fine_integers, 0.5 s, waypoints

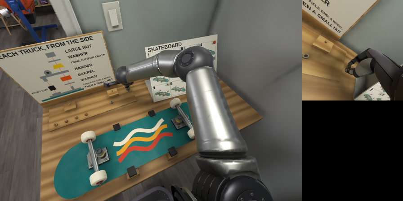R 635 -136 94, 0 0 -100, 93 -38 0, 2, tips 12 28 105, 14 48 106, 5 38 53, -8 36 47. Base. Head -25 52. Camera 122 -34 635, 56 -26 -79, -42 -91 0
63467,-13563,9446,-26076,-17500,-1,220,1188,2822,10470,1391,4848,10564,517,3756,5268,-827,3591,4719,0,0,0,-4350,9058

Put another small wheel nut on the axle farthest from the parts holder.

63274,-13582,9604,-26086,-17506,-16,0,1421,4126,10075,1552,3661,10125,514,3755,5326,-825,3598,4706,-8068,1151,-32,-4348,9056
